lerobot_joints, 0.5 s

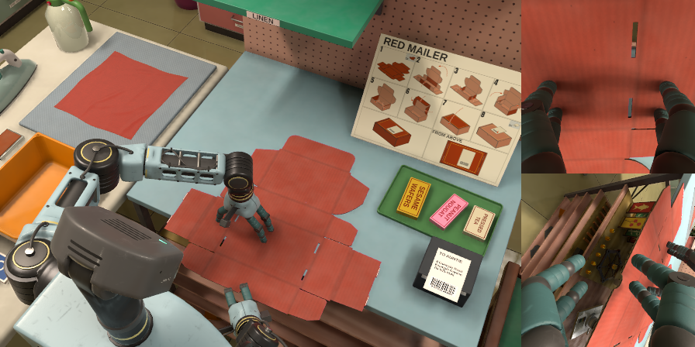R joints 10 48 -70 140 -4 -56 40, 305 -11 822, 52 53 -67, 47 48 74, 52, tips 19 -34 131, 19 34 131, -19 34 131, -19 -34 131. L joints 81 25 -98 84 83 -77 -30, 498 84 834, 1 0 -100, 0 100 0, 112, tips 19 66 131, 19 -66 131, -19 -66 131, -19 67 131. Torso joints 678. Base. Camera -118 -341 2011, 52 31 -79, 48 -88 -3
{"right_j1.pos": 10.0, "right_j2.pos": 48.4, "right_j3.pos": -70.1, "right_j4.pos": 139.6, "right_j5.pos": -4.1, "right_j6.pos": -55.7, "right_j7.pos": 40.2, "right_grip.pos": 46, "right_thumb_x.pos": 18.6, "right_thumb_y.pos": -33.6, "right_thumb_z.pos": 130.9, "right_index_x.pos": 18.6, "right_index_y.pos": 34.2, "right_index_z.pos": 131.2, "right_middle_x.pos": -18.6, "right_middle_y.pos": 34.2, "right_middle_z.pos": 131.2, "right_ring_x.pos": -18.6, "right_ring_y.pos": -34.2, "right_ring_z.pos": 131.2, "left_j1.pos": 81.3, "left_j2.pos": 25.2, "left_j3.pos": -98.0, "left_j4.pos": 84.5, "left_j5.pos": 82.7, "left_j6.pos": -77.4, "left_j7.pos": -29.6, "left_grip.pos": 100, "left_thumb_x.pos": 18.8, "left_thumb_y.pos": 65.8, "left_thumb_z.pos": 131.1, "left_index_x.pos": 18.6, "left_index_y.pos": -66.2, "left_index_z.pos": 130.8, "left_middle_x.pos": -18.6, "left_middle_y.pos": -66.3, "left_middle_z.pos": 131.3, "left_ring_x.pos": -18.6, "left_ring_y.pos": 66.9, "left_ring_z.pos": 130.9, "t1.pos": 678.2, "forward.pos": 0.0, "left.pos": 0.0, "turn_left.pos": 0.0}

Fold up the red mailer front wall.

{"right_j1.pos": 28.2, "right_j2.pos": 44.5, "right_j3.pos": -64.7, "right_j4.pos": 139.3, "right_j5.pos": 25.4, "right_j6.pos": -68.0, "right_j7.pos": 30.2, "right_grip.pos": 46, "right_thumb_x.pos": 18.6, "right_thumb_y.pos": -33.7, "right_thumb_z.pos": 130.9, "right_index_x.pos": 18.6, "right_index_y.pos": 34.5, "right_index_z.pos": 131.2, "right_middle_x.pos": -18.6, "right_middle_y.pos": 34.5, "right_middle_z.pos": 131.2, "right_ring_x.pos": -18.6, "right_ring_y.pos": -34.5, "right_ring_z.pos": 131.2, "left_j1.pos": 80.5, "left_j2.pos": 24.7, "left_j3.pos": -98.5, "left_j4.pos": 83.8, "left_j5.pos": 82.5, "left_j6.pos": -76.8, "left_j7.pos": -29.9, "left_grip.pos": 90, "left_thumb_x.pos": 19.1, "left_thumb_y.pos": 58.1, "left_thumb_z.pos": 133.8, "left_index_x.pos": 18.6, "left_index_y.pos": -59.8, "left_index_z.pos": 133.0, "left_middle_x.pos": -18.6, "left_middle_y.pos": -66.1, "left_middle_z.pos": 131.0, "left_ring_x.pos": -18.6, "left_ring_y.pos": 62.0, "left_ring_z.pos": 132.8, "t1.pos": 678.1, "forward.pos": 0.0, "left.pos": 0.0, "turn_left.pos": 0.0}
